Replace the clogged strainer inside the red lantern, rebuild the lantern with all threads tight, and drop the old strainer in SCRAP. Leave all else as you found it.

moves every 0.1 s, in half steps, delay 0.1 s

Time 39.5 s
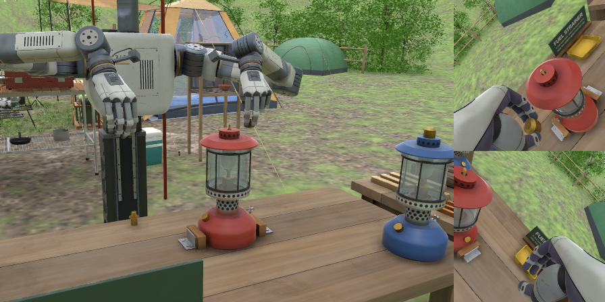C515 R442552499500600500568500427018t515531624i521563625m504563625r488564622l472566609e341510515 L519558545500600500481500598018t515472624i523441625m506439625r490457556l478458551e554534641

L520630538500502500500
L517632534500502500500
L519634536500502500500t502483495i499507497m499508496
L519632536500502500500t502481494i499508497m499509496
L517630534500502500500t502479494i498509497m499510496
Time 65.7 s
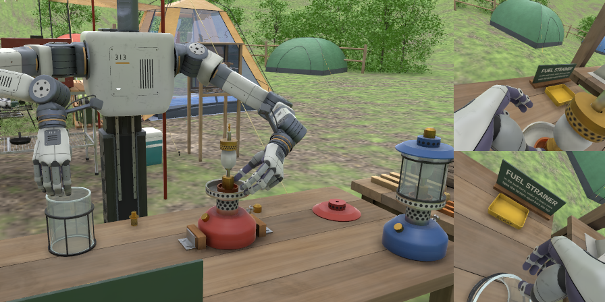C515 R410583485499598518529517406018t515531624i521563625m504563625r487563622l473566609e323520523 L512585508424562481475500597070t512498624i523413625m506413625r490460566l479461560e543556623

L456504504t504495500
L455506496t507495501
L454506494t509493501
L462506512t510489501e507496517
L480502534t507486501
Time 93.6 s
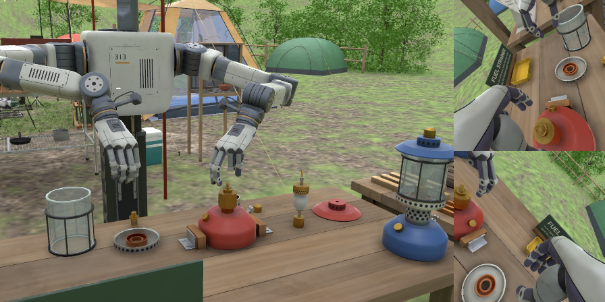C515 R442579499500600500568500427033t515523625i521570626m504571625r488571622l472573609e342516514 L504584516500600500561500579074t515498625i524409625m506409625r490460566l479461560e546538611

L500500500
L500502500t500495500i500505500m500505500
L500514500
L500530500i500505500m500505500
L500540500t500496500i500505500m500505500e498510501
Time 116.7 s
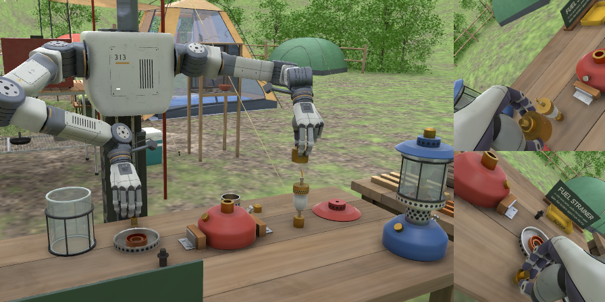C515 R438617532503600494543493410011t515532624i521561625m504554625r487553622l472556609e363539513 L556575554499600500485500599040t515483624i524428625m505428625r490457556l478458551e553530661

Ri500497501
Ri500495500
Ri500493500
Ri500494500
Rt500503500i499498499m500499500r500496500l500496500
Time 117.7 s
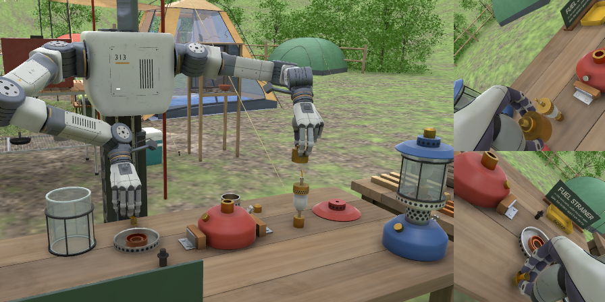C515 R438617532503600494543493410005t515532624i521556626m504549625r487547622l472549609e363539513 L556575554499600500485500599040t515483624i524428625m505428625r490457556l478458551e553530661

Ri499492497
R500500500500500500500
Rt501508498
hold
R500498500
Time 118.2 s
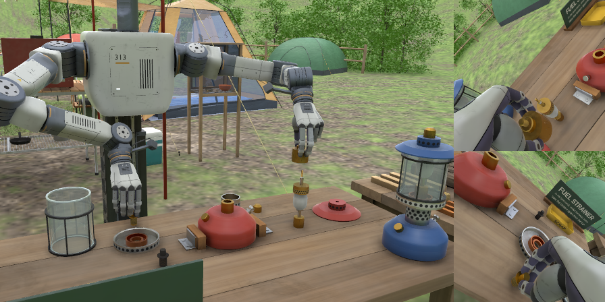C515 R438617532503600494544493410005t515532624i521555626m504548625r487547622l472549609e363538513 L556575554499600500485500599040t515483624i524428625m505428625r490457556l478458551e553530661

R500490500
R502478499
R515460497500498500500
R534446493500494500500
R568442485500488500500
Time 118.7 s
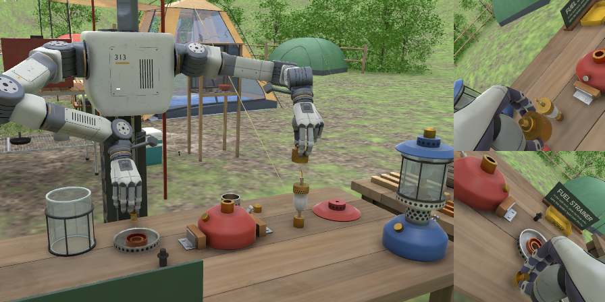C515 R440611531503600494544493411005t515532624i521555626m504548625r487547622l472549609e364534512 L556575554499600500485500599040t515483624i524428625m505428625r490457556l478458551e553530661

R598446476500484500500
R621454469500482500500
R628458469500482500500
R629458471500480500500t501509498
R629456471499480498500t502511497
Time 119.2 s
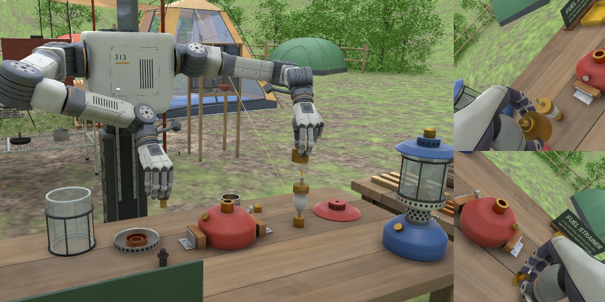C515 R467599525503600495557494418005t515532624i521555626m504548625r487547622l472549609e383526511 L556575554499600500485500599040t515483624i524428625m505428625r490457556l478458551e553530661

R627456470499480498500i499491497
R624454470499482498500
R612460474499484498500
R591472479499486498500
R561492486500490500500
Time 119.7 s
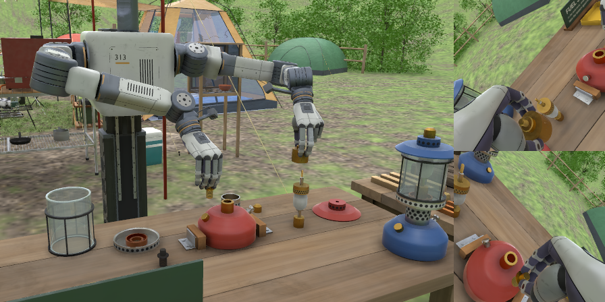C515 R495589519504600495568493427004t515533624i521556626m504548625r487547622l472549609e398521515 L556575554500600500485500599040t515483624i524428625m505428625r490457556l478458551e553530661

R530508491
R509512496499498498500
Rt501507498i499493497
hold
Rm500499500
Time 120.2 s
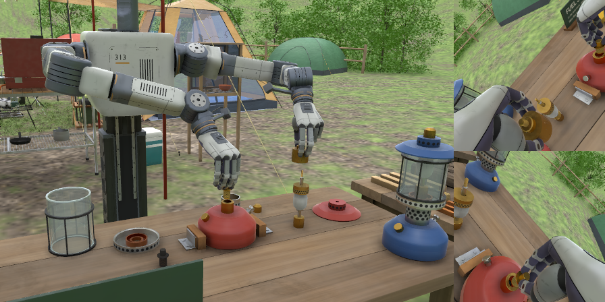C515 R504589516505600495572493431005t515533624i521556626m504548625r487547622l472549609e404522518 L556575554499600500485500599040t515483624i524428625m505428625r490457556l478458551e553530661

R500502500
R502502499
R503506498
R503508498
R502510499
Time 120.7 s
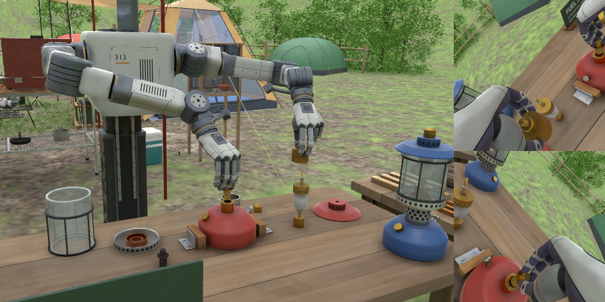C515 R504590516505600495572493431005t515532624i521556626m504548625r487547622l472549609e405522518 L556575554499600500485500599040t515483624i524428625m505428625r490457556l478458551e553530661

R500510500
R500510500
R500510500
R500512500 Lt503477495i498512498
R500512503
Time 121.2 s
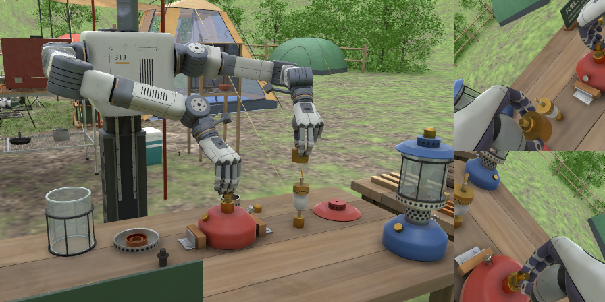C515 R504593516505600494572493431005t515532624i521556626m504548625r487547622l472549609e405524518 L556575554499600500485500599040t515483624i524428625m505428625r490457556l478458551e553530661

R500512503
R500510500
R500510500
R500510500
R500512500
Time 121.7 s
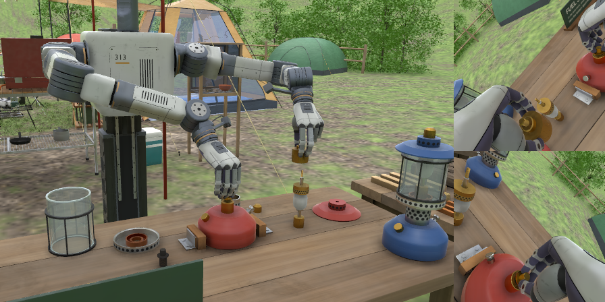C515 R504596516505600495572493431005t515532624i521556626m504548625r487547622l472549609e406526519 L556575554499600500485500599040t516483624i523427626m505428625r490457556l478458551e553530661

R500512500
R500512500
R498508501
hold
R500500500t501510497i500492497
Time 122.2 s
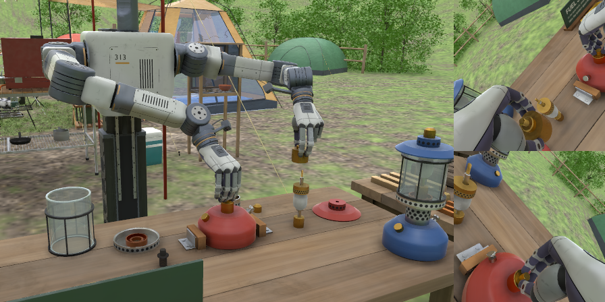C515 R504598516505600494572492431004t515532624i521556626m504547625r487547622l472549609e406527519 L556575554499600500485500599040t516483624i523427626m505428625r490457556l478458551e553530661

hold
hold
Lt501477495i499512497m501510497
hold
hold
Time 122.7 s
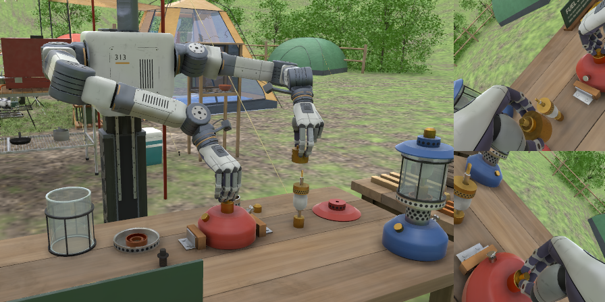C515 R504598516505600494572493431004t515533624i521556626m504547625r487547622l472549609e406527519 L556575554499600500485500599040t515483624i523428626m506428625r490457556l478458551e553530661

R497500500t500505499i500495499
Rt500501500i500499500
Rt500498500i500502500m500502500r500502500l500502500
R500498500t500496500i500504500m500504500r500505500l500504500
R500488500t500491500i500510499m500515500r500514500l500511500
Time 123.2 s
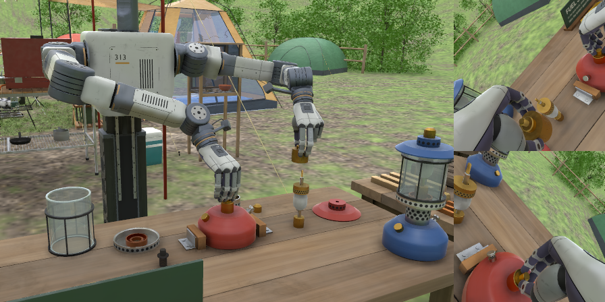C515 R504598516505600494572493431007t515531624i522558626m504549625r487549622l472550609e406526519 L556575554499600500485500599040t515483624i524428626m506428625r490457556l478458551e553530661

R496476501t500488500i499514499m500517500r500521500l499519500 L496498498
R476466495503504500500t500494500i499510499m500516500l500515500 L481502487
R451468491503510500500t501500500i500504500m500510500l500509500 L459506470
R418494482501516502500t500502500r500503500l501506500 L432510450
R396526479501520502500 L413512437
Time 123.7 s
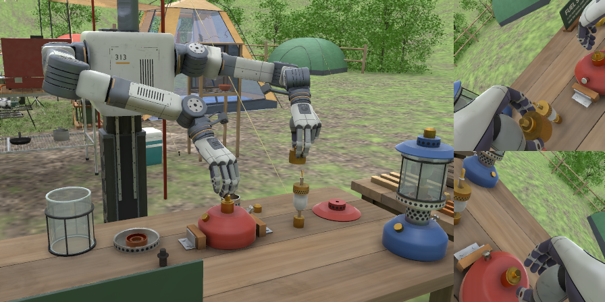C515 R498592515504600495568494427033t515522624i521570625m504570625r487570622l472570609e398522515 L551576551499600499485500599040t515483624i524428626m506428625r490457556l478458551e553533656

R382548474501522502500 L399514428
R381552475503524500500 L396516424
R380552478503524500500 L395516423
R380552478503524500500 L393516424e476538394
R386550479501522502500 L393516424e468536395
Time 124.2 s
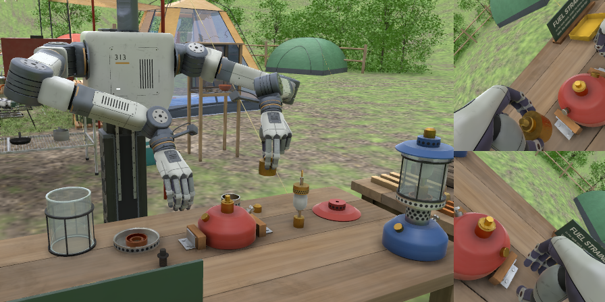C515 R469603509503600496553495415033t515523624i521570625m504571625r487571622l472573609e376528511 L526581532499600500485500599040t515483624i524428626m506428625r490457556l478458551e550545631

R393546478501520502500 L397520426e462532396
R414538483501516502500 L414530439
R433528486501514502500 L437538454
R465514493 L465538476
L486532491
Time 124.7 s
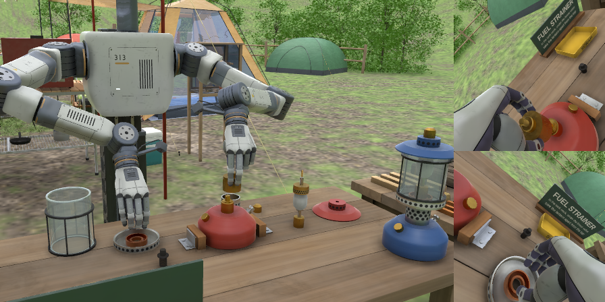C515 R447612505502600497540496408033t515523624i521570625m504571625r487571622l472573609e362531511 L506587517500600500485500599040t515483624i524428626m506428625r490457556l478458551e543551614

R500500503 L497518500
hold
R500500500
hold
L500498500
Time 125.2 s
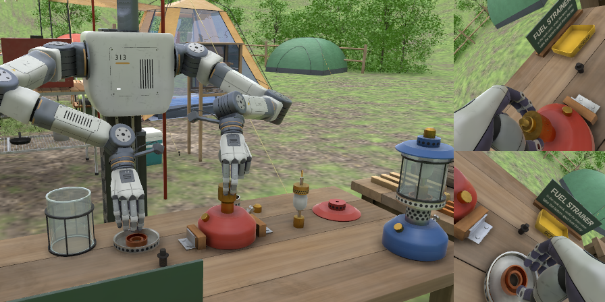C515 R446613504502600497539496408033t515523624i521570625m504571625r487571622l472573609e360532511 L504591516499600500485500599040t515483624i524428626m506428625r490457556l478458551e541553613

L503500500
L502504503
L502508503
L501510502
L500510500
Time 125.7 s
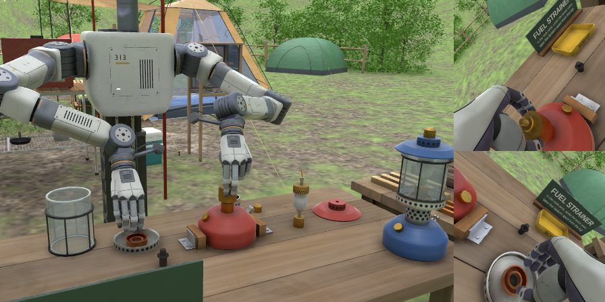C515 R446613504502600497539496408033t515523624i521570625m504571625r487571622l472573609e360532511 L504593516499600499485500599040t515483624i524428626m506428625r490457556l478458551e541554614

L500510500
L498510501
L498510501
L500508500
L500504500
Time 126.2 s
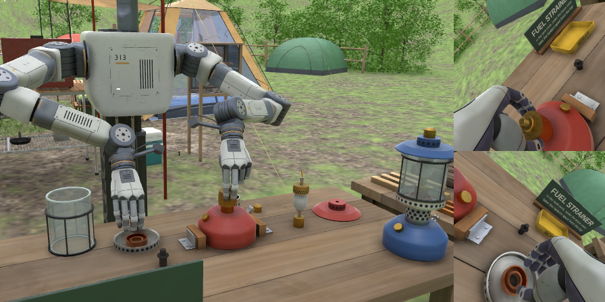C515 R446613504502600497539496408033t515523624i521570625m504571625r487571622l472573609e361532511 L504595516499600500485500599040t515483624i524428625m506428625r490457556l478458551e541555614

hold
L500500500
hold
hold
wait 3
L500500500500516500500
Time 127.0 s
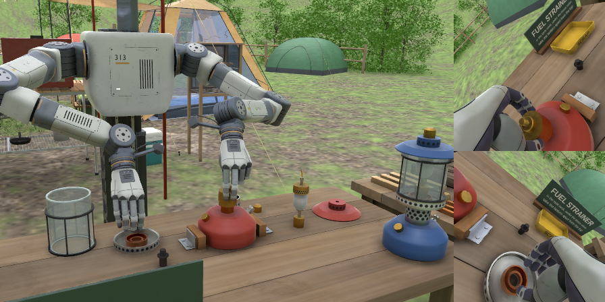C515 R446613504502600497539496408033t515523624i521570625m504571625r487571622l472573609e361532511 L504595516499600500485500599040t515483624i524428625m506428625r490457556l478458551e541555614

L500500500500532500500
L500500500500542500500
L500500500500542500500
L500500500500542500500
L500500500500540500500
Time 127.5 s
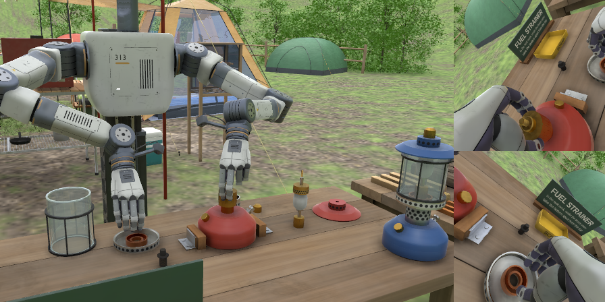C515 R446613504502600497539496408033t515523624i521570625m504571625r487571622l472573609e360532511 L504595516500600500517500599040t515483624i524428625m506428625r490457556l478458551e543552616

L500498500498526501500
hold
L500500500500502500500
hold
hold
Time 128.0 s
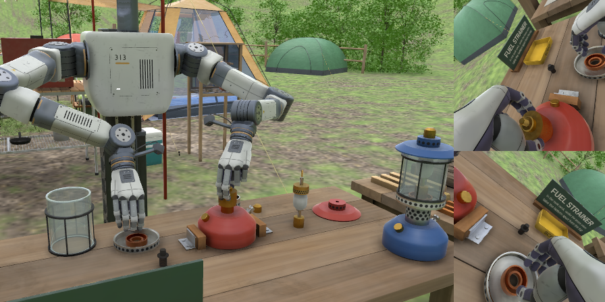C515 R446613504502600497539496408033t515523624i521570625m504571625r487571622l472573609e360532511 L504595516499600500528500596040t516483624i524428625m506428625r490457556l478458551e543551616

R502500499t500488500i500512500m500512500r500512500l500512500 Lt500488498i500506499m499505498
R503498500t500476500i500524500m500522501r500520501l500523497 Lt501500500i500500501m500501500
R503498500t501468499i500532499m500531501r500532500l499528492 Lt500502500i500498500m500498500
Rt500468494i500535491m500531495r500534492l500526487 L502500496t500504500i500496500m501496500
Rt502474490i500526489m500525491r500525491l500519487 L511500470500496500500t500509500i500489499m500488500r500501502l500501501
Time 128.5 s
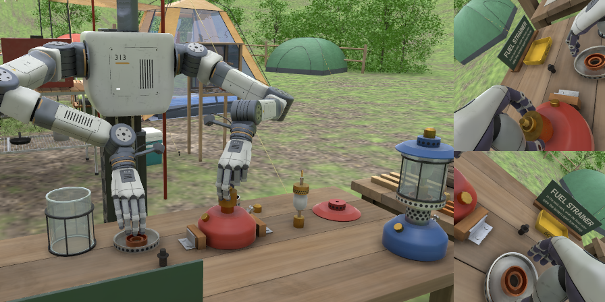C515 R446613504502600497539496408096t515489623i521606623m504604625r487605621l472604602e361531511 L504595516500600500528500596046t516486624i524425626m506426625r490457556l478458551e543551615

Rt501483491m500515492 L518500443502490499500t499510500i500489500m500488500r500503504l501503503
Rt499492495m500509495r500508495l500507494 L512500435502488499500t499505500m500492500r500501505l500501504
Rr500505497 L498500442500488500500i500498500m500498500r500501503l500501503
Rt499499499 L475500459498488501500t502492501r500500502l501501505
L455498476498488501500t506490501r500500502
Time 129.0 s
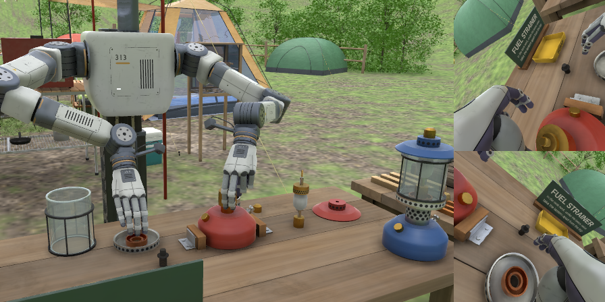C515 R446613504501600497539496408096t515473615i522621615m504621616r487621612l472618591e361531511 L507595504500600500520500598070t506500623i524415626m506414626r490459561l478461556e538552605

L446498500499488498500t511490501r500500502l501500504
L446500521500486500500t518494502r500500502l500500502
L463502541500486500500t520504502r500500502e510506520
L493506555500486500500t517514501r500500502
L527506547500486500500t507515500
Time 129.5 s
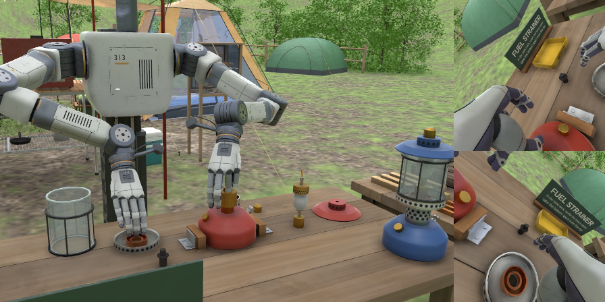C515 R445613504502600497539496408096t515472614i522621615m504621616r487622612l472618591e361532511 L497595508500600499510501599053t524482624i524415626m506415626r490459565l478461560e538553606

L548506532503486500500t500515500r500501501
L555504505502486499500t498511500r500501501
L554502486500488500500t491507500
L538500468500488500500t489499500
L520500453499488498500t487493501
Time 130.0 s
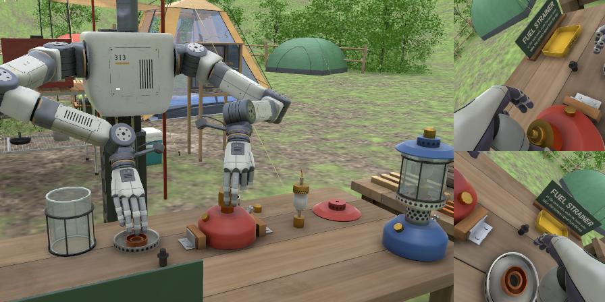C515 R446612505502600496539496408096t515472614i522621615m504621616r487622612l472618591e361532511 L508595510500600501499499600078t525508623i524415626m506415626r490460566l478461560e540553610

R502504496 L493500449497488500500t489487501
R501504494500500500500 L466500456498488501500t497484501
L447500481498488501500t506486501
R496500501 L443500509500486500500t514489501
L454504536500486500500t518499502
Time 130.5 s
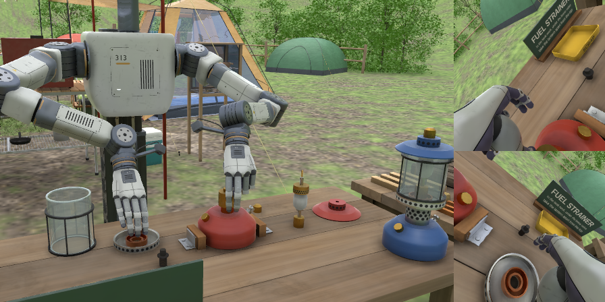C515 R446613504501600496539496408096t515472614i522621615m504621616r487622612l472618591e361532511 L503595502500600500490500599048t504478622i524415626m506415626r490460566l478461560e535554603

L479506550500486500500t516511502
L513508552500486500500t509517502e521502539
L540506542500486500500t502519501
L558504522502486499500t496516500
L566504502502488499500t490511500
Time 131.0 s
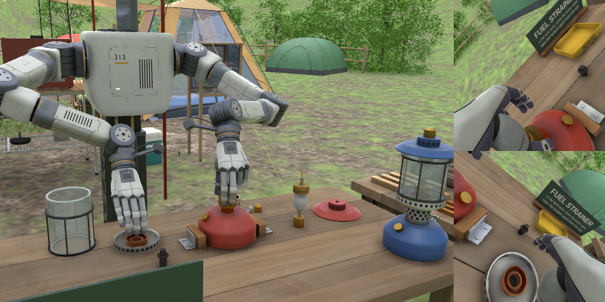C515 R446613504502600496539496408096t515472614i522621615m504621616r487622612l472618591e361532511 L505595512500600500479500598069t529499623i524415626m506415626r490460566l478461560e539555610

L554502476500488500500t489501500
L534502458500488500500t488494501
L500502448500488500500t492489500
L470500452500488500500t499488500
L447500471497488500500t506490501
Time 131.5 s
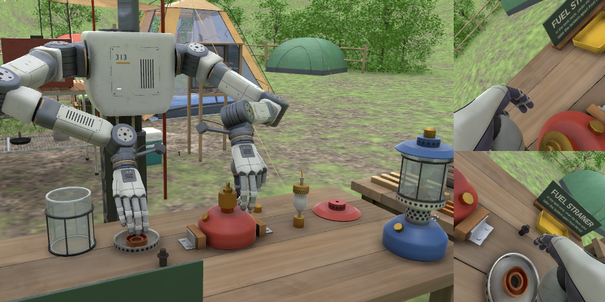C515 R447613505501600496539496408096t515472614i522621615m504621616r487622612l472618591e361532511 L513596505500600501470499595069t505499623i524415626m506415626r490460566l478461560e537554606

L438500496497488500500t513494502
L443502524500486500500t516503502
L464506546500486500500t515513502e505508514
L501506556500486500500t508518501e519506533
L531506554500486500500t501516500e526502543
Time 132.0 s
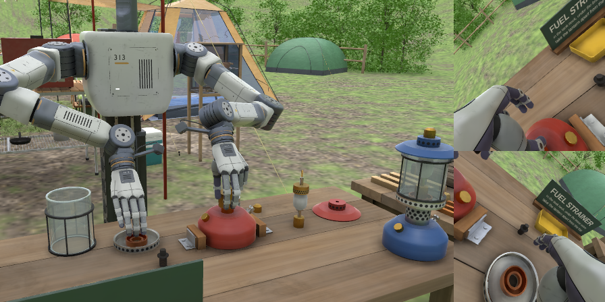C515 R446613504502600496539496408096t515472614i522621615m504621616r487622612l472618591e361532511 L502596508500600500460500591059t523489624i524415626m506415626r490460566l478461560e534556604

L553504536501486502500t497511500
L561502513502488499500t494506500
L555500487502488499500t493499500
L541500465500488500500t492493501
L521498450499488498500t488486501
